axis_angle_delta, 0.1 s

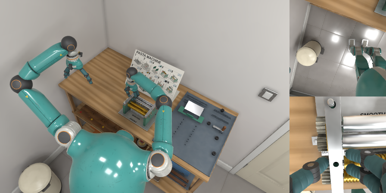R 522 77 131, 0 0 -100, -28 -96 1, 22, tips 0 -21 146, 12 18 146, -12 18 146. L 331 330 408, 0 0 -100, 0 -100 0, 126, tips 0 75 145, 12 -74 147, -12 -74 147. Base. Camera -330 -218 1249, 61 14 -78, 30 -95 6

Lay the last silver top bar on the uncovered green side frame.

right position: 0.0 0.0 0.0; gripper: 2.8; thumb: 0.0 -0.3 -0.1; index: 0.0 0.3 0.0; middle: 0.0 0.3 0.0
left position: 0.0 0.0 0.0
base: 0.0 0.0 0.0
